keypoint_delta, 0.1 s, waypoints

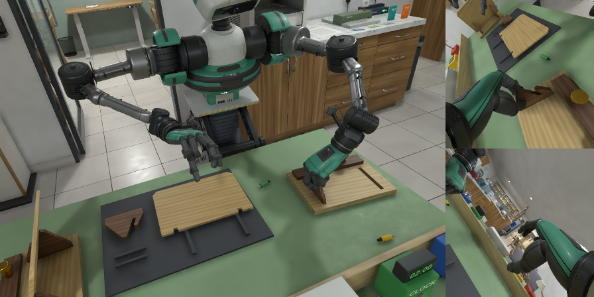R -78 454 598, 31 62 -72, 61 -71 -35, 75, tips 15 2 125, 24 92 126, 6 92 125, -10 40 66, -22 39 60. L 223 590 680, 8 99 12, 96 -11 26, 5, tips 15 -35 124, 23 -55 126, 6 -55 125, -10 -43 56, -22 -42 51. Base. Camera 665, -4 55 83, 100 8 0

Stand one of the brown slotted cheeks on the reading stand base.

R501500499502498501496504503t500500500i500500500m500499500r500500499l500501498 L516502504476503494484499496t503482493i497512495m500508496r500501500l500500500 B500500500
